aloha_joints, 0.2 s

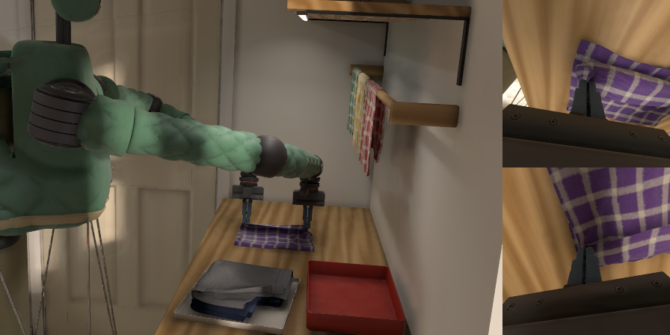R joints 78 -10 -101 51 84 -82 -12, 844 284 847, -3 -11 -99, -96 27 0, 2. L joints 63 67 -85 112 88 -66 -64, 637 349 848, -8 -30 -95, 96 -26 0, 2. Torso joints 753. Base. Camera 251 -1641 1529, 19 95 -23, 98 -18 5
[1.096, 1.174, -1.490, 1.952, 1.539, -1.156, -1.120, 0.02, 1.363, -0.173, -1.757, 0.892, 1.471, -1.424, -0.203, 0.02, 0.753, 0.000, 0.000, 0.000]

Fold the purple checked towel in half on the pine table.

[1.150, 1.161, -1.518, 2.005, 1.483, -1.203, -1.033, 0.00, 1.385, -0.116, -1.742, 0.987, 1.472, -1.429, -0.170, 0.00, 0.753, 0.000, 0.000, 0.000]
